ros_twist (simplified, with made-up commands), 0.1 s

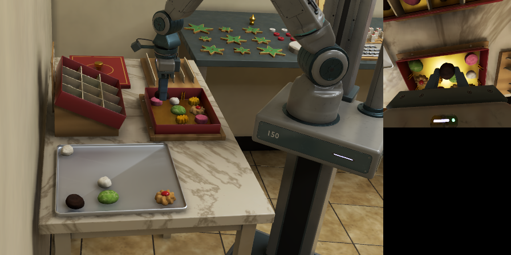R 172 -429 63, 1 0 -100, -81 -59 -1, 37. Base. Camera 1488 283 755, -80 -37 -47, -46 88 10

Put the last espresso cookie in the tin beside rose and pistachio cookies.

twist: {linear: {x: -0.024, y: -0.025, z: -0.011}, angular: {x: 0.00, y: 0.00, z: 0.00}}
gripper: {position: 0.035}
cmd_vel: {linear: {x: 0.000, y: 0.000}, angular: {z: 0.00}}
